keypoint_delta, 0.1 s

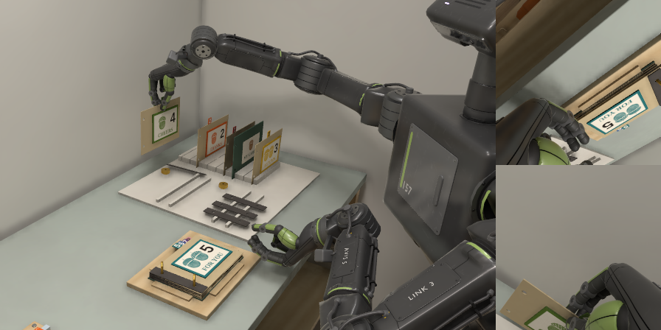R -204 463 1331, -8 100 4, -87 -9 48, 0, tips 15 41 124, 24 53 125, 6 52 125, -10 41 58, -21 40 52. L 57 589 912, -88 -7 47, 3 -100 -8, 18, tips 15 -30 124, 24 -63 125, 6 -63 126, -10 -40 66, -22 -39 60. Base. Camera 1528, 3 42 90, 100 -7 0

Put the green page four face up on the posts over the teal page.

R518496477508496458508500458t501516494i498493497m499492496r499501499l500500500 L492515506531465528515472526t500500500i500500500m500500500l500500500
